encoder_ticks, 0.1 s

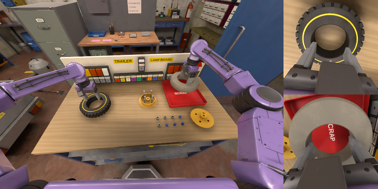R joints 100 35 86 53 -44 -119 -37, 646 -312 146, 0 0 -100, 100 10 0, 89. L joints 122 54 52 94 -44 -94 65, 534 316 90, 0 0 -100, 8 -100 0, 70. Torso joints 735. Base. Head -1 48. Camera 131 -2 569, 67 -1 -74, -1 -100 0
3191,2446,3024,2654,1553,692,1629,89,3439,2668,2645,3120,1551,975,2784,70,735,0,0,2048,2039,2595

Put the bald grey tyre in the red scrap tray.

3135,2466,3010,2658,1487,788,1562,94,3432,2673,2639,3126,1535,991,2779,70,735,0,0,2048,2039,2595
